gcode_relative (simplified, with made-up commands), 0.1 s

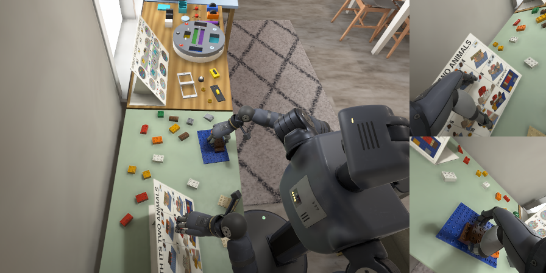R 208 -459 43, 0 1 -100, 100 -8 0, 43, tips 14 15 125, 24 73 125, 6 73 125, -10 43 56, -22 42 51. L 421 -61 202, 0 0 -100, -82 57 0, 96, tips 15 12 123, 21 -106 124, 4 -106 125, -13 -107 122, -28 -104 102. Base. Camera 533 179 1159, -20 -52 -83, -96 25 8

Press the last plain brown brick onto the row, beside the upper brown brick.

T1 G91 G1 X0.0 Y0.3 Z1.5 A0.0 B0.0 C0.0 S46.3
T1 M100 (thumb) 0.1 -1.8 0.1
T1 M100 (index) 0.2 1.3 0.0
T1 M100 (middle) 0.1 1.3 0.1
